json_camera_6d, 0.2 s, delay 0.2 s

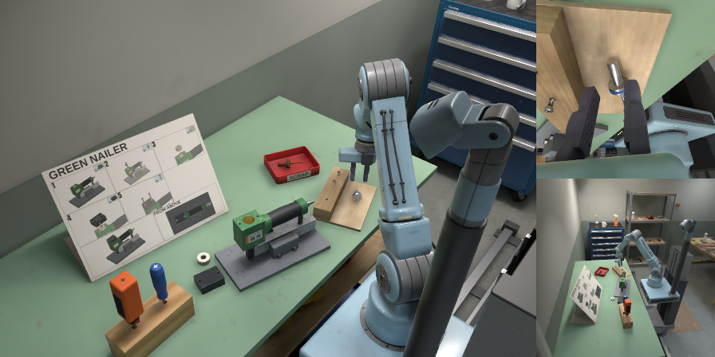R 281 -4 1490, -2 89 45, 100 5 -7, 26. Base. Camera 1016, 0 -77 -64
{"arm": {"position": [0.281, -0.004, 1.490], "rotation": [0.084, -0.449, 0.890, 0.996, 0.052, -0.068], "gripper": 0.026}, "base": [0.000, 0.000, 0.000]}

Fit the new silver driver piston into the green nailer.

{"arm": {"position": [0.275, 0.027, 1.505], "rotation": [0.093, -0.456, 0.885, 0.996, 0.058, -0.074], "gripper": 0.018}, "base": [0.000, 0.000, 0.000]}
